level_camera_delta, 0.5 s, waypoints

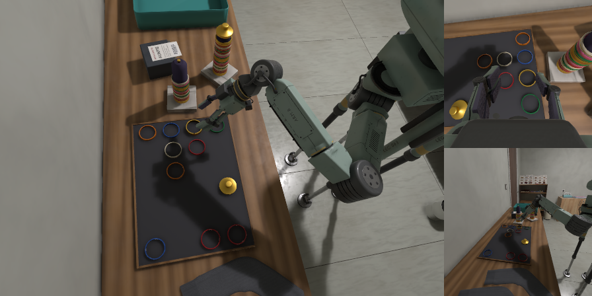R 8 703 432, -65 75 -10, -9 6 99, 68. Base. Camera 841, 9 91 41, 100 -9 0

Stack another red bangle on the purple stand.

R532540308497450497500 B500500500
